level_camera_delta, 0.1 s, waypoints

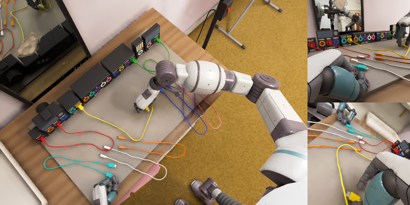R -42 1055 324, -5 100 3, -80 -2 -60, 15, tips 22 33 153, 23 83 154, 9 54 93. L -187 1101 -30, 31 81 50, 54 29 -79, 0, tips 48 -78 127, 30 -52 80, 8 -50 80. Base. Camera 1095, 0 95 31, 100 0 0

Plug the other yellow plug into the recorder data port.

R499511500500500500499t500500500i500499501m500500500 L500510500501500497500t499499499i500500500m500501502 B500500500
